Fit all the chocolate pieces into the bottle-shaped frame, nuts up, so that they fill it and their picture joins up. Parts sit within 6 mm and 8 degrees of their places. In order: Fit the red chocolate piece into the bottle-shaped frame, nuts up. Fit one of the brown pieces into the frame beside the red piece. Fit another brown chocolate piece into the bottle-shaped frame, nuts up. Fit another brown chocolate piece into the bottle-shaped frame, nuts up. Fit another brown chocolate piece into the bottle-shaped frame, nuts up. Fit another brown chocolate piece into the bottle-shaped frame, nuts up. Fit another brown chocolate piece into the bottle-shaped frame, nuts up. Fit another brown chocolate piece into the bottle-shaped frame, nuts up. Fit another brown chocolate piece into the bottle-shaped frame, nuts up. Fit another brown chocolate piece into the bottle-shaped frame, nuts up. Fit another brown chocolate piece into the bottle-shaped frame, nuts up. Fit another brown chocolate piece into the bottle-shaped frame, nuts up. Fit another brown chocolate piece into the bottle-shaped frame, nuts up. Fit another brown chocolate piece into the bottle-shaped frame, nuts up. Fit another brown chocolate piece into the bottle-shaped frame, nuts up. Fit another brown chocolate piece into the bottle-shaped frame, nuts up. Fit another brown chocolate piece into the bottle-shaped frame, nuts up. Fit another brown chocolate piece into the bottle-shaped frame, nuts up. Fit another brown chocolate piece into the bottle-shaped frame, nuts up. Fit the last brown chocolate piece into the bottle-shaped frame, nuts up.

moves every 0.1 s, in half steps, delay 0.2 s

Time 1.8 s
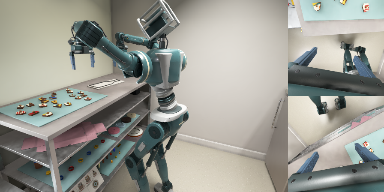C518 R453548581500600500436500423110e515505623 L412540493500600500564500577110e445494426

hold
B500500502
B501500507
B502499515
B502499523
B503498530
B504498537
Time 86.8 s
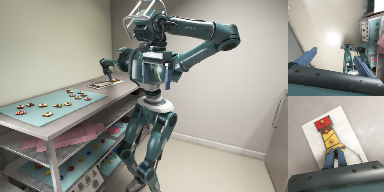C518 R408605704529592528570500428011e448549638 L511540406500600500435500576110e583494428

hold
R498504500500502500500
R498508500
R498510500
R500510500
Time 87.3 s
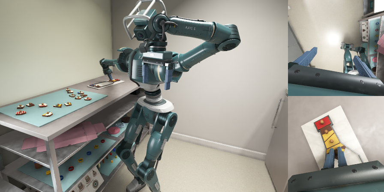C518 R408606704529592527569500428011e447549638 L511540406500600500435500576110e583494428

R500510500
R500510500
R502508502
R502506502
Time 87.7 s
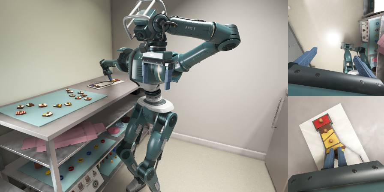C518 R408608704529592528569500428011e447550638 L511540406500600500435500576110e583494428

R502504502
hold
hold
R500502500500500500511
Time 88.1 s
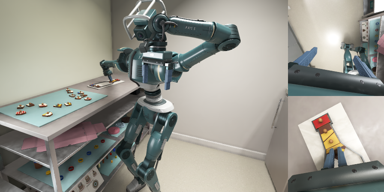C518 R408609704529592528569500428011e447550638 L511540406500600500435500576110e583494428

Re500506498
R500500500
hold
R500498500
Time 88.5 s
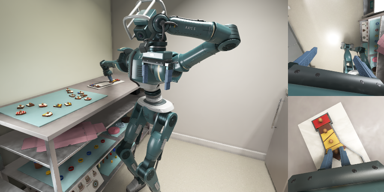C518 R408610704529592527569500428022e447551638 L511540406500600500435500576110e583494428

R500490500
R498480498
R498472491500498502500
R495470483500496502500
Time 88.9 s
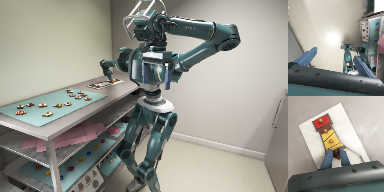C518 R408607704529592528569500428022e447550638 L511540406500600500435500576110e583494428

R491476462500492502500
R482486435498488502500e544510505
R478490414496484501500e545520501
R473492401495480503500e540508502
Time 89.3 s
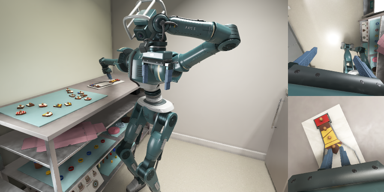C518 R406602696526592529573500432022e455550639 L511540406500600500435500576110e583494428

R470492394495480503500e533478507
R471494390495480503500e520456510
R473496391493480503500e515460507
R473498391493480503500e503466505
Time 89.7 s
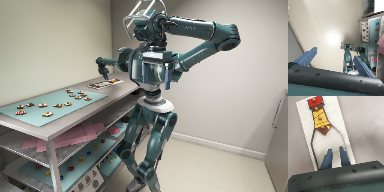C518 R399600674520593530582501443022e462546640 L512540406500600500435500576110e583494428

R471498390493478503500e491474502
R469500390493478503500
R469500390494480501500
R471502390494480501500
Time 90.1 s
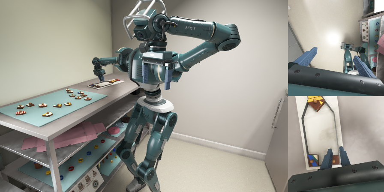C518 R393600651513595529590501457022e461541641 L511540406500600500435500576110e583493428

R471502390493478503500e460508494
R471502390493478503500e454508493
R470504392494480501500e447504491
R472504393494480501500e441498488
